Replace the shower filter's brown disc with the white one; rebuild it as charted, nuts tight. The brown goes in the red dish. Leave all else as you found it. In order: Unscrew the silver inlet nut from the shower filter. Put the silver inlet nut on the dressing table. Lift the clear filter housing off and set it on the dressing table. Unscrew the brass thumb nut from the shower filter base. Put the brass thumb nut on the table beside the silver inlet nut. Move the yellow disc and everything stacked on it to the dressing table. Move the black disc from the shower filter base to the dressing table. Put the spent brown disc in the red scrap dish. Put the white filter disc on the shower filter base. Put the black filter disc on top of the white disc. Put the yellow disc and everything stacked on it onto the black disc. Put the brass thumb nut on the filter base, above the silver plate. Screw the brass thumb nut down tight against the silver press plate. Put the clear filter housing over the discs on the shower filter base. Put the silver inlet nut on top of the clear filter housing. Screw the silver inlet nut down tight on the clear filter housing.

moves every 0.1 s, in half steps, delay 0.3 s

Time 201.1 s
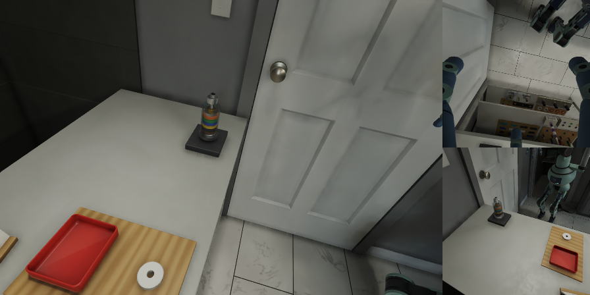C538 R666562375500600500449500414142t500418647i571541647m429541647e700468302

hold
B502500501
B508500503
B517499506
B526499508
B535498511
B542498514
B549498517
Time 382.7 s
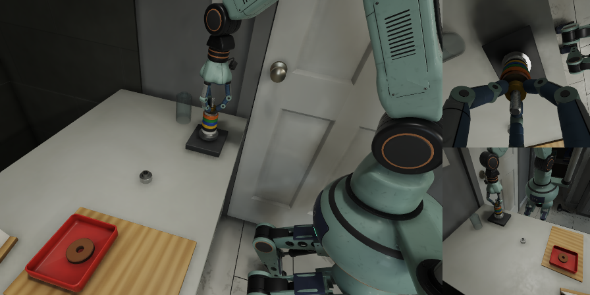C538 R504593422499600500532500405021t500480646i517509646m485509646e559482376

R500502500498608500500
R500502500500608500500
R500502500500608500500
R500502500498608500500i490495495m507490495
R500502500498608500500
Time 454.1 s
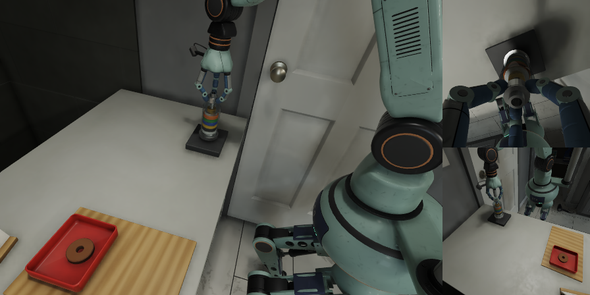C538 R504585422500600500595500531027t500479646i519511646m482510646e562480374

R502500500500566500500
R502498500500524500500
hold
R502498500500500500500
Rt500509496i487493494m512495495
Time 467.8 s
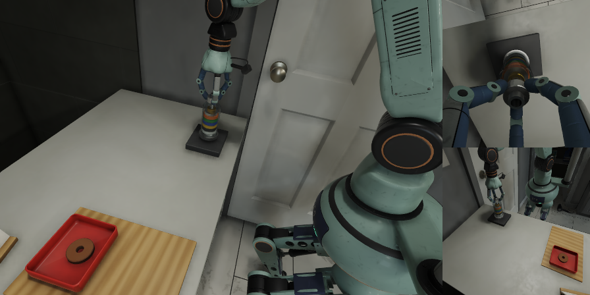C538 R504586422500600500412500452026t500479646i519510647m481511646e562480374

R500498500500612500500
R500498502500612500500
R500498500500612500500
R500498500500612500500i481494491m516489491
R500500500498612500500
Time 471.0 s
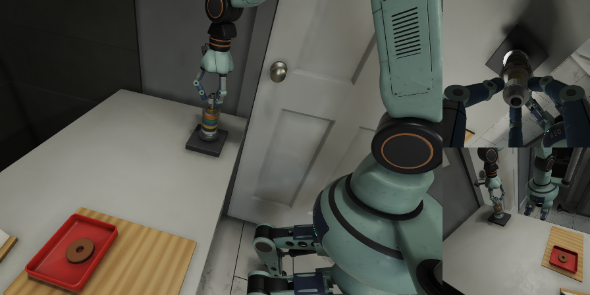C538 R504586422500600500600500504037t500474647i523513647m476513647e562480374

R500500500500390500500
R500500500500392500500
R500500500500392500500
R500500500500390500500
R500500500500388500500
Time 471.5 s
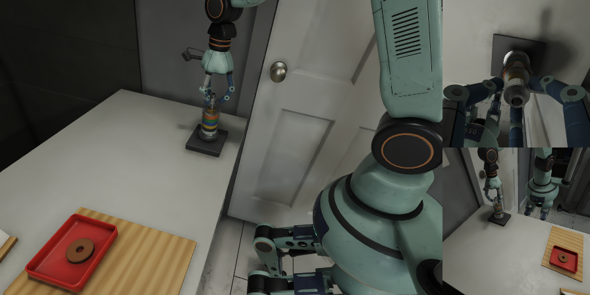C538 R504586422500600500549500587038t500473647i524513647m476514647e562480374

R500500500500388502500
R500500500500390502500
R500500500502390500500
R500500500502388500500
R500500500500390500500
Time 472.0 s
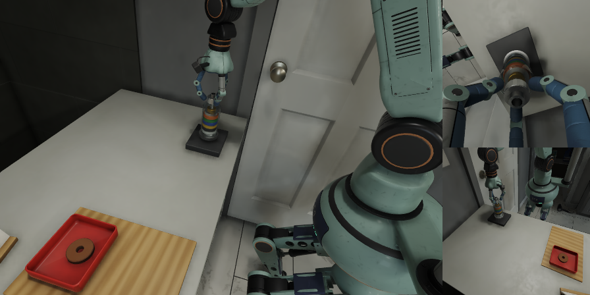C538 R504586422500600500451500587038t500473647i524513647m476514647e562480374

R500500502500390500500
R500500502502390500500
R500500500502390500500
R500500498500390500500
R500500500500390500500
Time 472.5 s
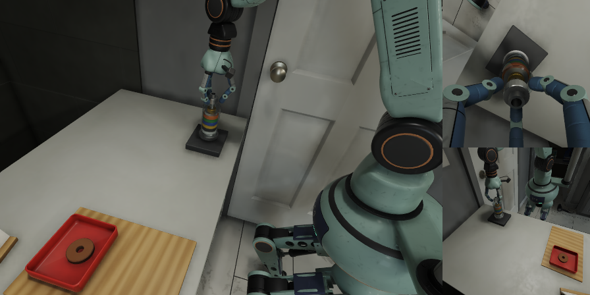C538 R504586422500600500400500504038t500473647i524513647m476514647e562480374

R500500500502390500500
R500500500502392500500
R500500500500392500500
R500500500500398500500
R500500500500434500500
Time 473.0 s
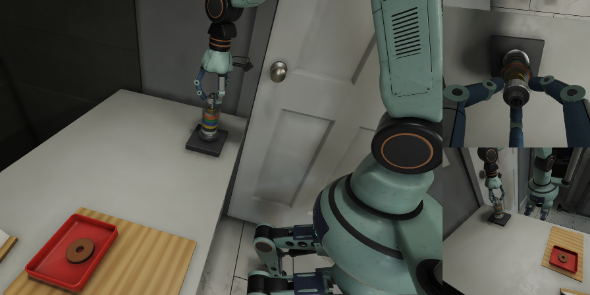C538 R504586422500600500445500416039t500473647i524513647m476514647e562480374

hold
hold
hold
R500500500500502500500t500505500i495497500m505497500
R500500500500504500500
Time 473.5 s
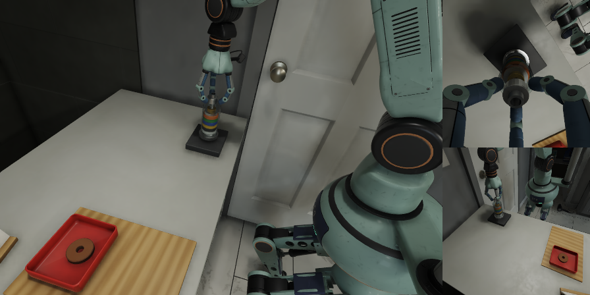C538 R504586422500600500512500401038t500473647i524513647m476514647e562480374

R500500500500506500500t500505500i495497500m505497500
R500500500500510500500t500505500i495497500m505497500
R500500500500518500500t500506497i492496496m508495496
R500500500500526500500t500517491i477487486m522487486
R500502500500538500500t500528484i466481474m533480474
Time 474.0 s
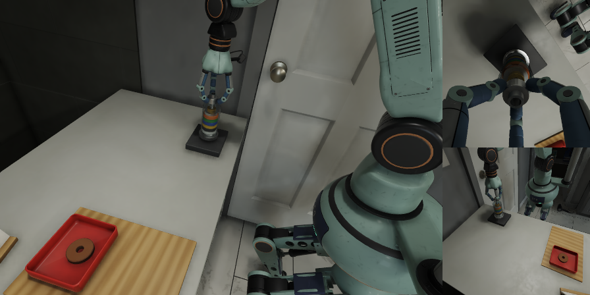C538 R504586422500600500508500400030t500477647i520511647m480512647e562480374

R500500500500552500500t500524487i470483479m528482479
R500500500500562500500t500521489i473485482m525483483
R500500500500568500500i473485483
R500500500500572500500
R500500500500572500500
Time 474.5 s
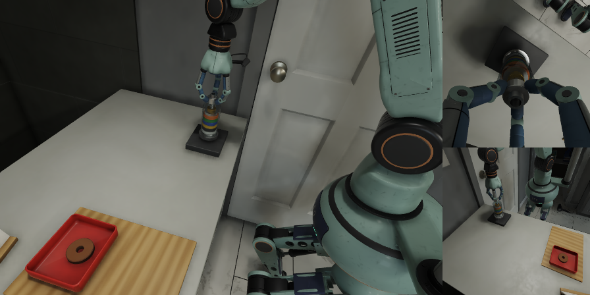C538 R504586422500600500473500404025t500479646i518510646m483511646e562480374

R500500500498572500500
R500500500498572500500
R502502500500572500500
R502502500500570500500m524482484
R500502500500562500500t500522489i472484481m526481482
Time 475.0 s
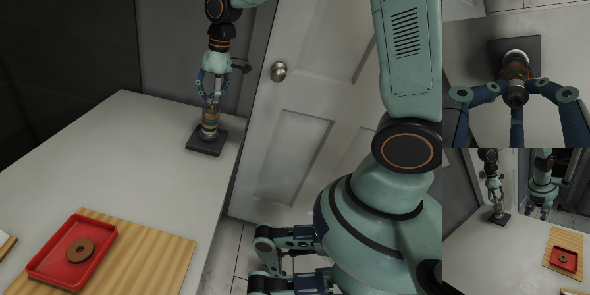C538 R504586422500600500419500441025t500479646i518510646m483511646e562480374

R500502500498552500500t500525487i469482478m529479478
R500504500498548500500t500528484i466480474m532478474
R502504500500546500500t500529483i465479472m533477472
R502504500500546500500
R500506500500546500500
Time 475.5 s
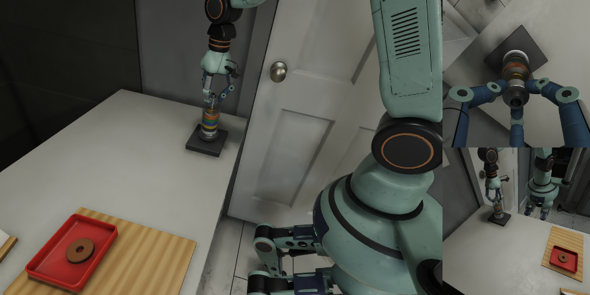C538 R504586422500600500400500494025t500479646i518510646m483511646e562480374

R500506500500546500500
R500508500500546500500
R500508500498546500500
R502508500498546500500
R500510500500546500500
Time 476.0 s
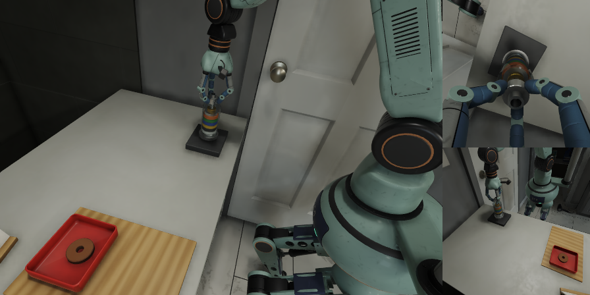C538 R504586422500600500407500537025t500479645i518510646m483511645e562480374

R500510498500546500500i464480472m531475474
R500510498500546500500
R500510498500546500500
R500510498500548500500
R500510500498548500500
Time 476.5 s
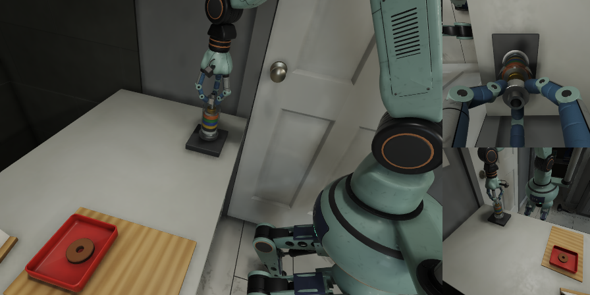C538 R504587422499600500431500573025t500479645i518510646m484512645e562481374

R500510498498546500500
R500510498500546498500
R500510498500548498500i464481472m530474474
R498510498500546500500
R498510498500534500500i462483472m528472474
